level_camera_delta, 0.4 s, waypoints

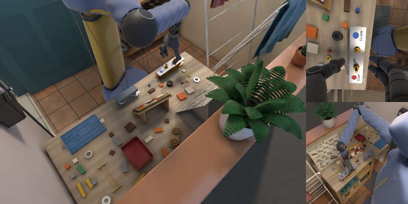R 115 879 920, -1 100 2, -66 -2 75, 66, tips 0 -45 176, 15 44 178, -15 44 178. Base. Camera 1009, 0 84 55, 100 -1 0

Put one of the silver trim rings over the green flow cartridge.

R500498500500500500504t500497501i500503501m500503501
